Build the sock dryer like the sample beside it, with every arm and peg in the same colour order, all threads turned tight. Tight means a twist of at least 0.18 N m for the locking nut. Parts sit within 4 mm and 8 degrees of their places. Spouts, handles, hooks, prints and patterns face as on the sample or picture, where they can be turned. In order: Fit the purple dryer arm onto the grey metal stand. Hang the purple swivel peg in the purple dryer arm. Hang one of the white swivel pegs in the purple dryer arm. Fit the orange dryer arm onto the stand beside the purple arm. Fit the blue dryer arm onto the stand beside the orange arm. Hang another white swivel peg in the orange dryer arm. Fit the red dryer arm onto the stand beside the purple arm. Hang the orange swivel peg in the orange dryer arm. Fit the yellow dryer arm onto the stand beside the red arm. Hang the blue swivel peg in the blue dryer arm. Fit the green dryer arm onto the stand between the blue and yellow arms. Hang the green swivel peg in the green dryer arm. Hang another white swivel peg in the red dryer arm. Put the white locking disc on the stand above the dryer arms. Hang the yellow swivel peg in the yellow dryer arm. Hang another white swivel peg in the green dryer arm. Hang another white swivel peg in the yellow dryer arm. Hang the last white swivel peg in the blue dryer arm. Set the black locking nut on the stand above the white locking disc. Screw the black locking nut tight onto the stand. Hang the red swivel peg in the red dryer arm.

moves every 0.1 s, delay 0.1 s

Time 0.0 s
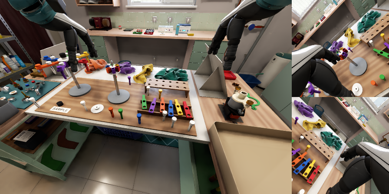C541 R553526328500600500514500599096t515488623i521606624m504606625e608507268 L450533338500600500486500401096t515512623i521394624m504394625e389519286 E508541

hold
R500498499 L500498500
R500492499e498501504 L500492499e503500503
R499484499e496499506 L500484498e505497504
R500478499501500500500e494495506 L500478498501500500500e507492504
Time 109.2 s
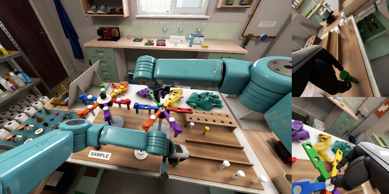C541 R520580346504600505571494570015t514526624i516568626m506544572e567528296 L536634296500600500403500475017t515476624i516431625m506457574e440583300 E508541

R550499483499492500500i500501500e556488484 Lt500498500i500502500m500500501
R553506481499491500500t501501500i500499500e559496479 Lt500496500i500503500
R552512481499491500500e558504475
R551515482499491500500i499499499e554506471 Lt500497500i500504500
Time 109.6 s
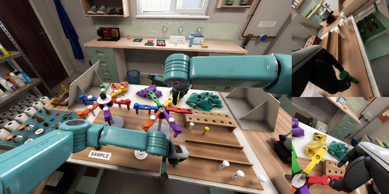C541 R539579339503600505563494577021t514522624i516572626m506544574e590525290 L536635296500600500403500475013t515473624i516433625m507457574e440583299 E508541

R550517482498491499500 Lt500497500
R549518481498490499500 Lt500497500i500503500
R548520481499488500500 L500493500t500499500i500501500m500500499
R547522480499487500500 L500482500t500496499i500505499m500500497
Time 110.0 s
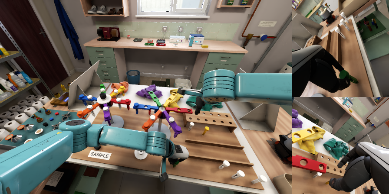C541 R561585331503600503551495586019t515523624i515571625m506544574e612528276 L536635296500600500403500475009t516470624i516435625m507457575e440583299 E508541

R546524478499486500500t500501500e540513445 L499468499500501500500
R544525477499484500500e534513441 L495456497500502500500t500494499i501506499m500500497e498478513
R542526475499483501500e528515437 L491449497500503500500m500500497
R540528472499483500500 L489446496500505500500m500500497
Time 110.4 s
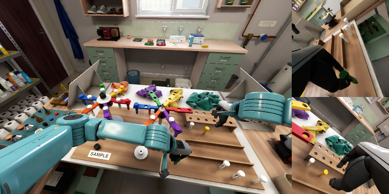C541 R580595322502600503532497595019t515523624i515571625m506544574e629534253 L535622295501600500403501476008t516470624i515436625m507456571e439577303 E508541

R537529469499484500500 L486447496500507501500m500500497
R536527468499485500500 L483446498499507501500
R535526466499487501500 L481447501499507500500i500506498m500500497
R534526464499488501500 L480447503499507500500
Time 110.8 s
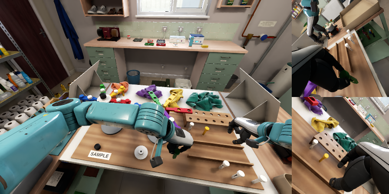C541 R597607309501600502508498600019t515524624i515571625m506544574e636540227 L529599294500600500401500484008t515469624i516436626m507456568e435565309 E508541

R534525464499490500500 L479449510500507500500
R534524463500491500500 L479452519500506500500
R533524464500491500500 L479459530499504500500
R531524465499492500500e493498472 L481467539
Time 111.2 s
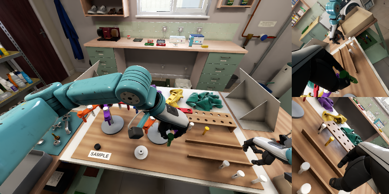C541 R611618294500600501493499600019t515524624i515571625m506544574e634542206 L520577298501600500400501494008t515470625i515437625m507456566e428552311 E508541

R526522471499494500500 L484477547
R519519480500496500500 L486485552500497501500
R511513489500497500500 L489491555500495500500
R504506495 L491497556500493500500
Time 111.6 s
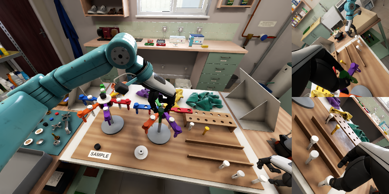C541 R622627281499600501484499599019t515524624i515571625m506544574e632541197 L513566317501600499400501494008t515470625i515437625m507456566e423547311 E508541

L493501556500492500500e506493502
L494504556500491500500
L496506556501489500500
L497509556501488501500
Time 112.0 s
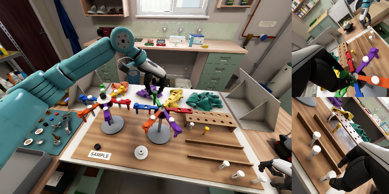C541 R623629280500600501483499598019t515524624i515571625m506544574e632540197 L509566341501600498401501484008t515470625i515437625m507456566e425545312 E508541

L498511555501489501500
L499514553501489500500
L499515542501490500500
L500516529501493501500
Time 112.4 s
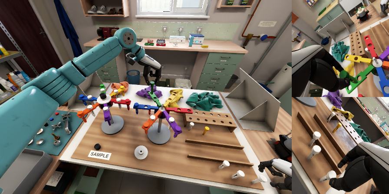C541 R623629280500600501483499598019t515524624i515571625m506544574e632540197 L508570364502600497405501468008t515470625i515437625m507456566e435543313 E508541

L501512515501496501500
L501506506
hold
hold
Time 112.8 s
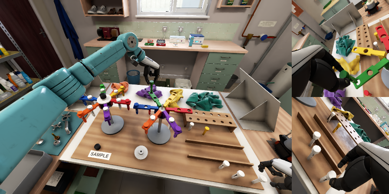C541 R623629280500600501483499598019t515524624i515571625m506544574e632540197 L508575372501600498408500462008t515470625i515437625m507456566e440544313 E508541

R500501500
R500506500 L500500500500498500500
R500512500 L501499500499496500500
R500513500499500500500 L501499500499496500500
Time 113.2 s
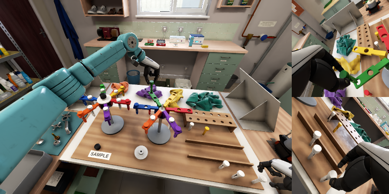C541 R623630280500600501483499598019t515524624i515571625m506544574e632540198 L508575372501600498408500460008t515470625i515437625m507456566e440544313 E508541

R500511500 L501499501499496500500
R501507500 L500502501
R500504500t500502500i500498500 L500504500
Ri500499500 L500506499
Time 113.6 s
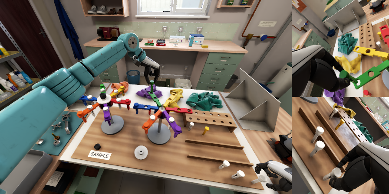C541 R623635280499600500483500598018t515524624i515571625m506544574e633541201 L508575372501600497410499456008t515470625i515437625m507456566e440544313 E508541

Rt500505499i500496499m500500498 L500508500
Rt500504500i500497500m500499500 L500512500
Ri500497500m500500501 L500516500
Rt500502501i500498501 L500519499
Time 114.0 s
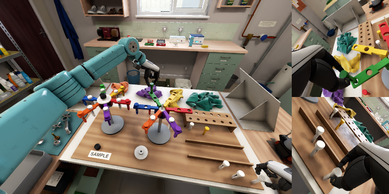C541 R623635280500600500483500598012t515528624i515567625m507543573e633541202 L508580372501600497410499456008t515470625i515437625m507456566e439546313 E508541

Rt500503500i500497500 L501520499e497507499
Rt500504500i500496500 L500517500
R500499500t500505500i500495500 L500513500
R500490501t500502499i500497499 L500511500
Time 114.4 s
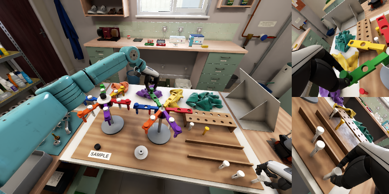C541 R623635280500600500483500598009t515531625i515565626m507544574e633541202 L508587372501600497410499456008t515470625i515437625m507456566e438549313 E508541

R498480503500501500500t500505498i501494498m500500497 L500509500
R492471511500504500500 L500507499
R486465521500506500500t500507499i501494499m500500497e500504497 L500505499t500495498i501504499
R482464530500508500500m500500497e502505508 Lt500498500i500501500
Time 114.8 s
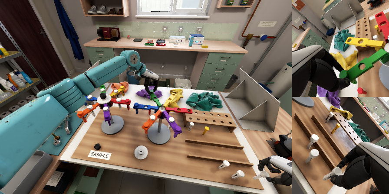C541 R621625284500600500486500599008t515531624i515564625m507544572e633540199 L509591372501600497410499456008t515470625i515437625m507456566e438551313 E508541

R479465533500509500500m500500497e504505517 Lt500501500i500499500
R478465534500510500500m500500497 Lt500502500i500499500
R477465534500510500500 L500498501t501500500i500501500
R477465532500510500500m500500497 L500490501t501500500i500500499
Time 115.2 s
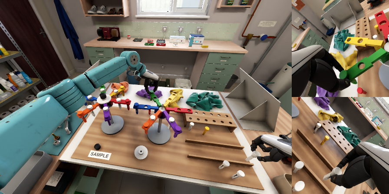C541 R612610297500600500500500600008t515531625i515564626m507544568e634542205 L509591372501600497410499456011t515471625i515435625m507456566e438552312 E508541

R477464531500510500500 L499482498t500503500i500497500
R476463529500510501500 L497479486500502500500t500509500i500491500m500500502
R474463528500509501500 L495480472500504500500t500508500i500493501m500499504
R471464526500509500500 L491486459500506500500t500504500i500496500m500500506
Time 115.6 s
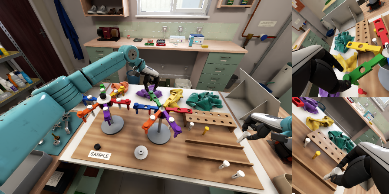C541 R602594310499600500514500599008t515531625i515564626m507544566e636540221 L508584368501600497410499457019t515477625i515430625m507456567e436549313 E508541

R468466525500508500500e494483547 L489492451500507500500m499500506
R463469524500507500500e490480549 L486497448500507500500
R460473522500506500500e485481549 L485501448499506500500m500500502
R457478521500505500500e480482549 L482507450499505500500m500500501
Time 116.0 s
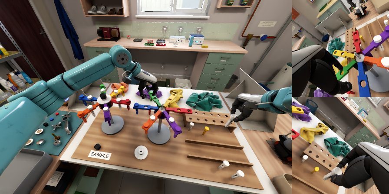C541 R588581321499600500525501597008t515531625i515564626m507544566e633533241 L503581348500600498406500466022t515479625i515427625m506456573e421552310 E508541

R455481521500504500500e476481548 L479512452499504500500m500500501e464508484
R453485520500503500500e472483546 L475520457499501500500e462510480
R452487520501503500500e468485544 L472526463499499500500e463511477
R452490520500503501500e465487542 L471534470500497500500e465513474
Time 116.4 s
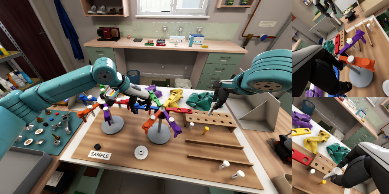C541 R568573329499600500531501595008t515531625i515564626m507544566e623525261 L493587329500600498405500469022t515479625i515427625m506457574e406555303 E508541

R452492520500502501500e461489539 L472539477500495500500
R453498518500502500500e461493535 L475544484500493500500
R458503516501502500500e463498530 L479547488500492500500
R470509512e472502521 L489550490500494500500
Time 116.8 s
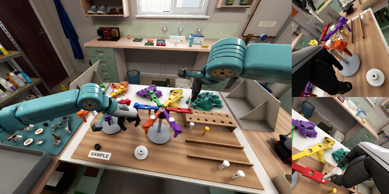C541 R548571337499600499535501594008t515531625i515564626m507544566e607520278 L482604320501600499408500461022t515479625i515427625m506457574e392561291 E508541

R483513507 L500551491500495500500
R493511503 L512550491
L521546491501500501500
L527543491501502501500
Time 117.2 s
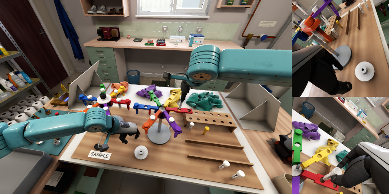C541 R541575340498600500535500594008t515531625i515564626m507544566e599522284 L484625316501600499410500456022t515479625i515427625m506457574e391570285 E508541

L527539491501502500500
L520532493500502500500
L512524497500502500500
L506513499
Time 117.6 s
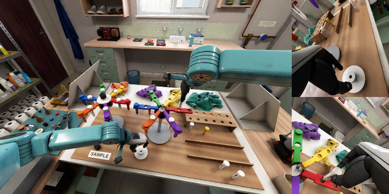C541 R541575340498600500535500594008t515531625i515564626m507544566e599522284 L493641313500600499409499458022t515479625i515427625m506457574e401581286 E508541

hold
L500500500
hold
L500501500
R501500499499500501500 L500506500
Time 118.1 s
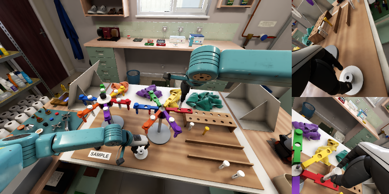C541 R541575340498600500535500594008t515531625i515564626m507544566e599522284 L494643313500600500409500459022t515479625i515427625m506457574e403583286 E508541

R501501498 L500512500
R501502499 L500514500
R500504500 L500512500t500497500i500502500
R500506500 L500507500t500496499i500503499
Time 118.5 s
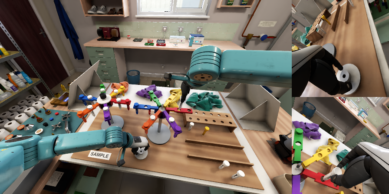C541 R541575340497600499535501594008t515531625i515564626m507544566e600522284 L494648313500600499409500459022t515479625i515427625m506457574e403585285 E508541

R500508500 Lt500494499i500505499m500500497
R500512500 L499503500t500494499i500505499
R500516500 Lm500500497
R499519500 Lt500497500m500500497
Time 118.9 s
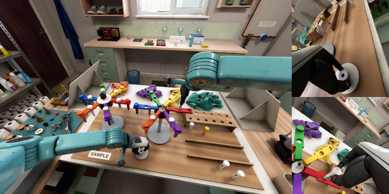C541 R541579339498600499535501594008t515531625i515564626m507544566e600524284 L494648313500600499409500459013t515473624i515432624m506457571e404585285 E508541

R499520500 Li500502500m500500497
R500517500 Lt500497500m500500497
R500512501 L499501500i500503500m500500497
R500510501t501507498 L498492500
